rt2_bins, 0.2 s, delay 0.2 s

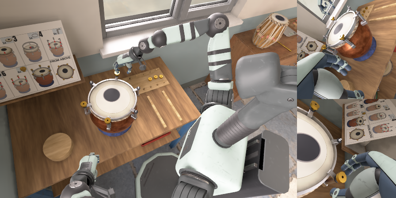R 537 -209 331, 0 0 -100, 94 35 0, 37, tips 13 14 104, 20 64 105, 6 64 105, -8 34 55. L 397 242 322, -3 -1 -100, -51 86 0, 43, tips 13 -12 105, 20 -67 105, 5 -67 105, -8 -34 55. Base. Camera 246 316 1012, 13 -54 -83, -90 -42 13

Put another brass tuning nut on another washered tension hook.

0 117 90 107 127 127 113 137 128 128 128 128 128 128 128 128 128 128 128 128 128 128 128 128 128 128 119 128 128 128 128 128 128 128 128 128 128 128 128 128 128 128
